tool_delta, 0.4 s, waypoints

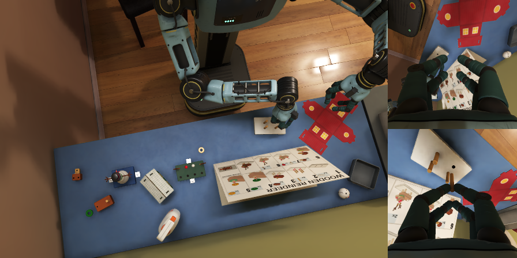R 356 1032 218, 24 93 -27, 75 0 66, 3, tips 18 -10 131, 19 9 132, -19 6 130, -19 -5 130. L 494 901 262, -18 96 -20, 68 -3 -74, 17, tips 18 17 131, 19 -16 131, -19 -17 131, -19 16 131. Base. Camera 1869, 0 98 18, 100 0 0

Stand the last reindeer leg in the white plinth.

R506502518499500500497t500510495i500485493m500490494r500511494 L500500500500500500499i500500500m500500500r500501500 B500500500
